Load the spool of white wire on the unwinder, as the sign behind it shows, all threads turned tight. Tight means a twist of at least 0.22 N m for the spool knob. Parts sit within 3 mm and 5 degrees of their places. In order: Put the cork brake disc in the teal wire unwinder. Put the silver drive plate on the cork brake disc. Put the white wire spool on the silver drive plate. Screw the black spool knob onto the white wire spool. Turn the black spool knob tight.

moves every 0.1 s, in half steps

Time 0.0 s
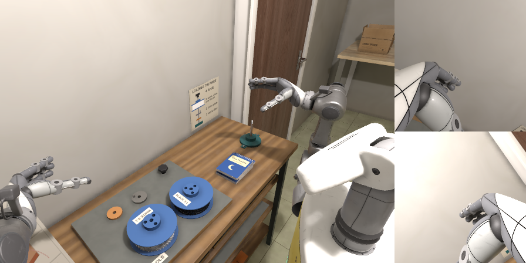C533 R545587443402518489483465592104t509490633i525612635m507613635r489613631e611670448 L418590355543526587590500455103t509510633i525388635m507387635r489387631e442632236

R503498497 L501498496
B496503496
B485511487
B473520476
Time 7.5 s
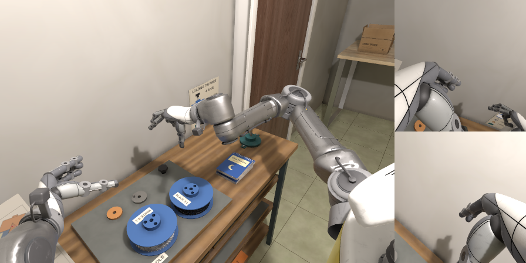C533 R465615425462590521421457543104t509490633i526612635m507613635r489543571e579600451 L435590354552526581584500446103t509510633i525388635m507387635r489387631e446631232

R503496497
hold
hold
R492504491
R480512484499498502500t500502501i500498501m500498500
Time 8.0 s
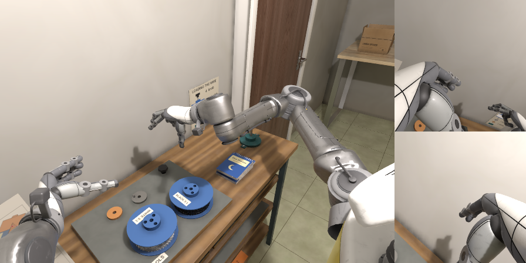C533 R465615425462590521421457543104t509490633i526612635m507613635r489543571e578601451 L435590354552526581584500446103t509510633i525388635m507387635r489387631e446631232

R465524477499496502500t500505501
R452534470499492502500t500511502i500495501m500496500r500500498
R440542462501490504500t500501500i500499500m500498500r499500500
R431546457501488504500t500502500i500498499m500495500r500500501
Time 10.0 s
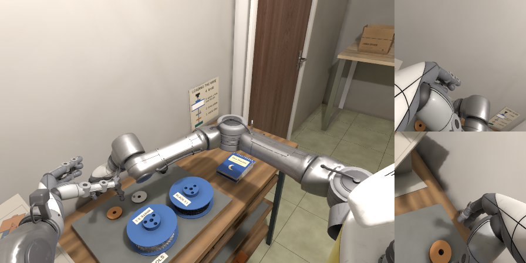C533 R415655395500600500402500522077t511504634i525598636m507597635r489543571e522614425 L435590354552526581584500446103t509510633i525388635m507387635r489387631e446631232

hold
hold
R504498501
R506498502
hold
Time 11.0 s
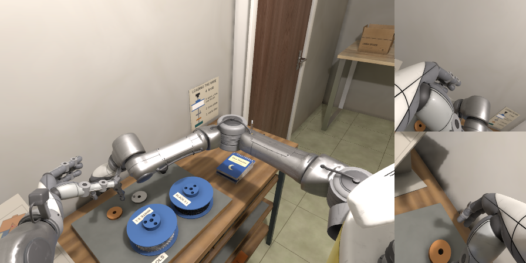C533 R415656396500600500402500522075t511505634i525596635m507596635r489543571e522614426 L434590354552526581584500446103t509510633i525388635m507387635r489387631e446631232

R502528499t500512500i500494500m500493499r500500498
R502542501t500501500i500498500m500498500r500500501
R500550500t500501500i500496500m500496501r500500501
R500554500t500501500i500495500m500495501r500500501
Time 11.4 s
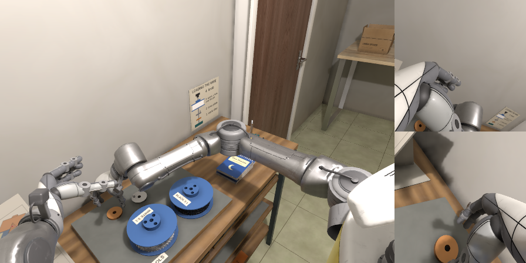C533 R414665396500600500402500522067t512509634i525592636m507592636r489543572e522619426 L434590354552526581584500446103t509510633i525388635m507387635r489387631e446631232

R501550498500500500500t500502500m500495500
R502540499t500502500
R502528499t500503500
R504520501
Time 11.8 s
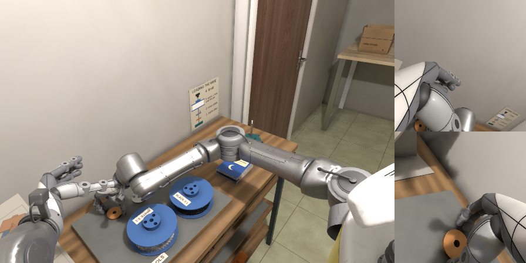C533 R414673395500600500402500522060t512512634i525588636m507588635r489543571e522625425 L434590354552526581584500446103t509510633i525388635m507387635r489387631e446631232

R504514501t500507499i500495499m500495499r500500499
Rt501518497i500489499m500490498r500500497e497496497
Rt500501500i500499500m500499500r500500501
Rt500505499i500498500m500499500r500500499
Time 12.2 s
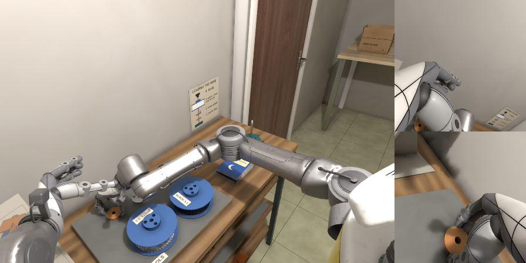C533 R414674395500600500402500522049t513519634i525582635m507584635r489543571e522624425 L435590354552526581584500446103t509510633i525388635m507387635r489387631e446631232

Rt499501500i500501500r500501497
R502498501t500501500i500499500r500500497
R502494501t499501500m500498500r500501497
R502492501t500505500i500497500m500496500r500500499
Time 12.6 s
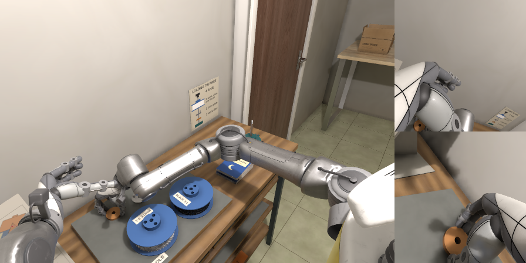C533 R414674396500600500402500522048t513519634i525582635m507583635r489544567e522624425 L434590354552526581584500446103t509510633i525388635m507387635r489387631e446631232

Rt500512499i500495500m500494500r500501498
Rt500516497i499493499m500492498r500501497
Rt500515497m500493498
Rt501512498i499492499m500492498r500501497
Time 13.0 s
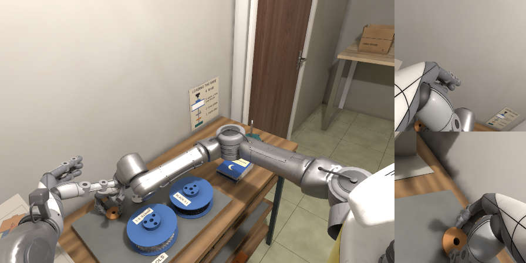C533 R414673396500600500402500522037t515526633i525579635m507580634r489545564e522624425 L435590354552526581584500446103t509510633i525388635m507387635r489387631e446631232

Rt500511498i500492499m500492499r500501497
Rt500513497i500492499m500491498
Rt501514497i499492499m500491498
Rt501514497r500500499
R504502499t501514497m500492498
Rt501514497
Rt501514497
Rt501514497
Rt501514497
Rt501514497
R504500499t501514497
Rt501514497
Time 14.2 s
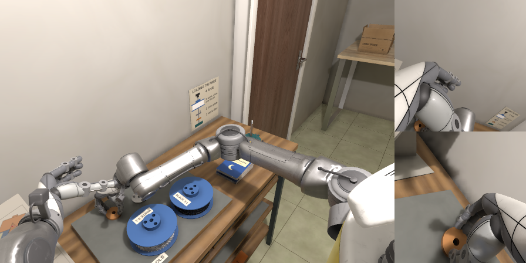C533 R414673396500600500402500522036t515526634i525578635m507579635r489546561e522624425 L434590354552526581584500446103t509510633i525388635m507387635r489387631e446631232

Rt501514497
Rt501514497
Rt501514497
Rt501514497
R502496499t501514497
R502484499t501514496
R508468502499500502500t501512497i500494499m500494499
R514456508501500504500t501510498i500496499m500496499
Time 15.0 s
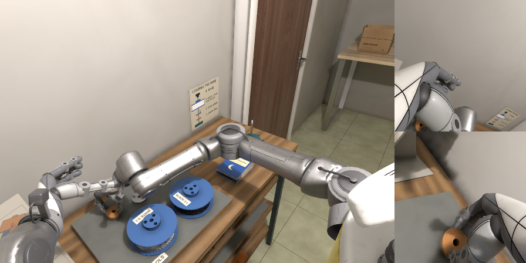C533 R414671395500600500402500522036t514525634i525577635m507578635r489546561e522622426 L434590354552526581584500446103t509510633i525388635m507387635r489387631e446631232

R524450517503502511500t501510498
R539450530506504523500t501510498
R554454538506506529500t501513498i499494500m500493499
R563460543508510531500t501515497i499493499
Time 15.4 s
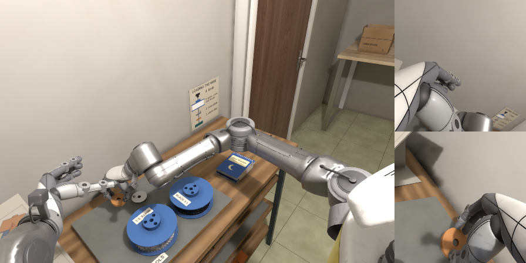C533 R422660402485599504404485525036t514525634i526577635m507578635r489546561e533621435 L434590353552526581584500446103t509510633i525388635m507387635r489387631e446631232

R565466543509512534500t502516496i499492499m500492498
R564470545509514534500t502517495
R567472548508516529500t502518496m500492498e579518537
R572472552507518527500t502518496e580512533
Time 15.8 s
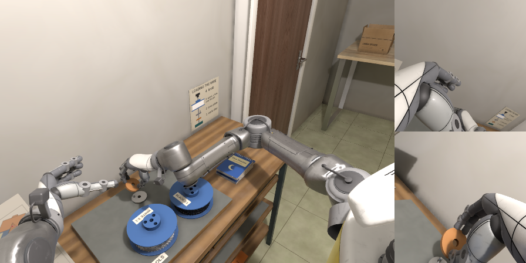C533 R434653412463592513414461532036t514525634i526577635m507577635r489546561e551625444 L435590354552526581584500446103t509510633i525388635m507387635r489387631e446631232

R577472557505518518500t502517496e575502528
R578472562500520506500t502517496e572482525
R579472564498520499500t502517495
R582472563497520497500t502517495
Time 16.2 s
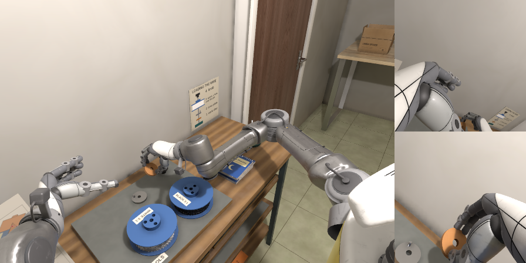C533 R451646425458588520423453543036t514525634i526577635m507577635r489546561e568622450 L435590354552526581584500446103t509510633i525388635m507387635r489387631e446631232

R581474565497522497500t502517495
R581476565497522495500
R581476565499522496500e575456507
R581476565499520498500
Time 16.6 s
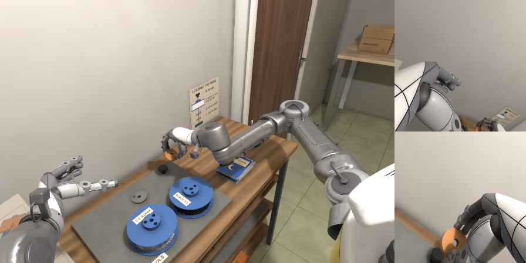C533 R468641439463590525430456555036t514525634i526577635m507577635r489546561e585614452 L435590354552526581584500446103t509510633i525388635m507387635r489387631e446631232

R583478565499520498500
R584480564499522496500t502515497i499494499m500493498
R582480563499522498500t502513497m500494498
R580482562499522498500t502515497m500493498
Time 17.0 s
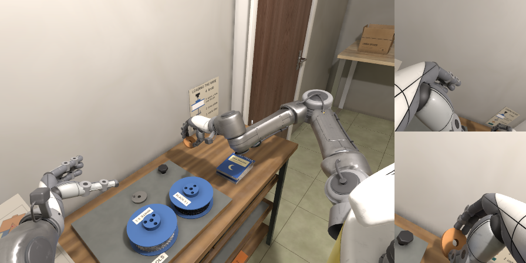C533 R486637454468590529438457566036t514525634i526577635m507577635r489546561e603604451 L435590354552526581584500446103t509510633i525388635m507387635r489387631e446631232

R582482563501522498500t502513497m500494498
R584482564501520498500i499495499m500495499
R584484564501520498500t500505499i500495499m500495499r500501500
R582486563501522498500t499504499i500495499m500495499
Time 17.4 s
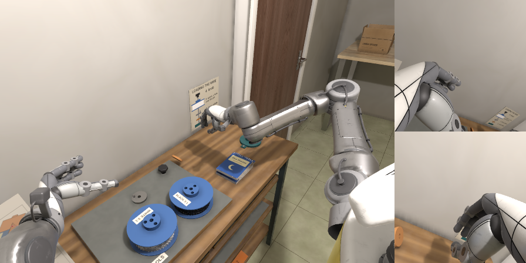C533 R504634468474591533449458575017t517538631i525571634m507571634r489546560e620593444 L435590354552526581584500446103t509510633i525388635m507387635r489387631e446631232

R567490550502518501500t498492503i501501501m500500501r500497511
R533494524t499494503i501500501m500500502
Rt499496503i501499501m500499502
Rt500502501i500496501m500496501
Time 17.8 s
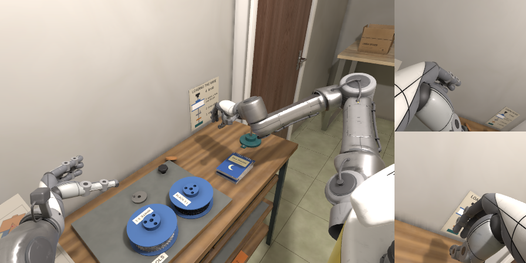C533 R512633475476590535455457578020t516533634i526569635m507569635r489543571e626588440 L435590354552526581584500446103t509510633i525388635m507387635r489387631e446631232

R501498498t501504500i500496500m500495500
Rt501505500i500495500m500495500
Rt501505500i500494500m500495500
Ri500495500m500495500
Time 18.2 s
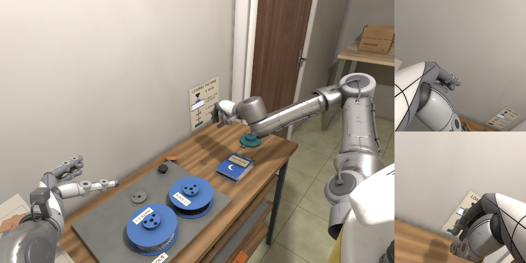C533 R512633475476590535455457578011t516537634i526564636m507563635r489543571e626588440 L435590354552526581584500446103t509510633i525388635m507387635r489387631e446631232

Rt501504500i500494500m500495500
Rt501504500i500494500m500495500
R499498498t500498500i500503500m500504500
R488504497500498500500t499493500i500510500m500509500
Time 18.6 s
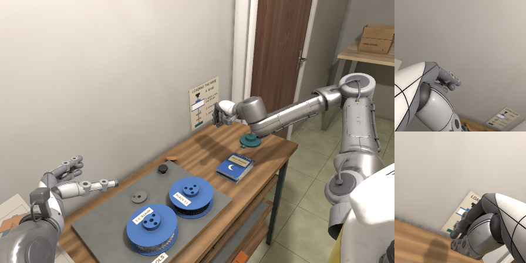C533 R512633475476590535455457578000t517542634i526557636m507557636r489543571e625588440 L435590354552526581584500446103t509510633i525388635m507387635r489387631e446631232

R478510498498494499500t500499500i500503500m500502500
R470514498494486498500t500499500i500502500m500501500
R465516498490478497500t500499500i500501500m500501500
R463518500488472497500t499494500i500506500m500506500
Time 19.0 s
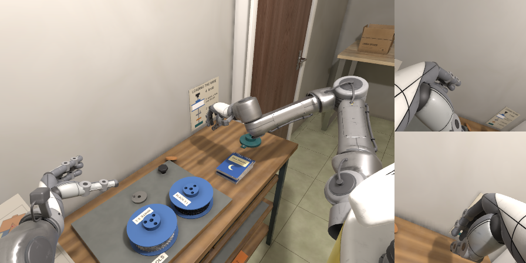C533 R506636475475592529447461575009t516538634i526563636m507563635r489543571e622591443 L435590354552526581584500446103t509510633i525388635m507387635r489387631e446631232

R459520499487468496500t500499500i500501500m500501500
R456520500487466496500t500497500i500502500m500502500
R456520500486466498500
R456520500486466498500t499495500i500505500m500505500
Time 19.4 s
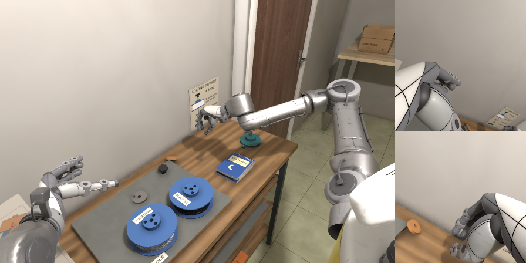C533 R496642475473595513429471564017t516534634i526567636m507567636r489543571e618595445 L435590354552526581584500446103t509510633i525388635m507387635r489387631e446631232

R456520500487466496500t500499500i500501500m500501500
R456520502487466496500t500497500i500503500m500503500
R456520502487466496500t500499500i500501500m500501500
R456520500487466496500t499496500i500504500m500505500
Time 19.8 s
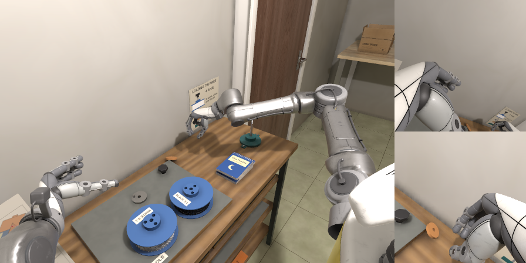C533 R486647475475597496414479546023t515531634i526570636m507570636r489543571e609600449 L435590354552526581584500446103t509510633i525388635m507387635r489387631e446631232

R456522500487466496500t500499500i500501500m500501500
R454522499487468496500t499496500i500504500m500503500
R454522499487468496500t499494500i500506500m500506500
R454524499487466496500t499491500i500509500m500509500
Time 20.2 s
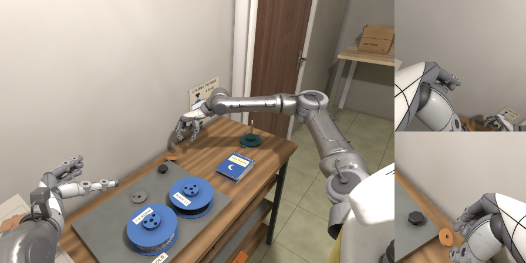C533 R477652475481596479404486526031t515527634i526575636m507574636r489543571e595607452 L435590354552526581584500446103t509510633i525388635m507387635r489387631e446631232

R455524498487466496500t498490500i500510500m500511500
R457526498488466497500t498489500i500511500m500511500e397542497
R459526499488468497500t498489500i500511500m500511500e388534491
R457530496490476497500t498489500i500511500m500511500
